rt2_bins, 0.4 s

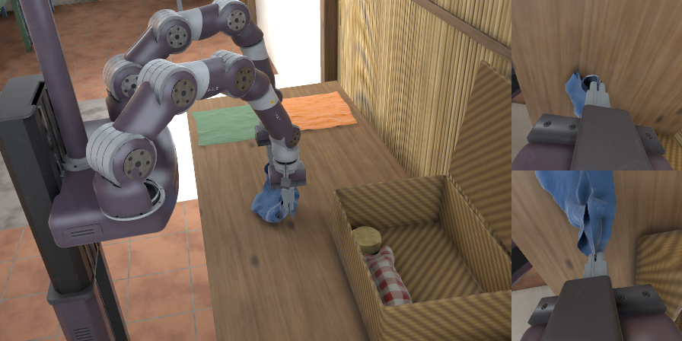R 431 73 124, 0 1 -100, 100 -5 0, 2. L 435 305 125, -1 0 -100, 100 0 -1, 2. Base. Camera 204 -1091 1011, 10 83 -54, 98 -17 -8

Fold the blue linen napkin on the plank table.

0 138 106 154 128 127 136 252 135 110 151 128 128 128 253 128 128 128
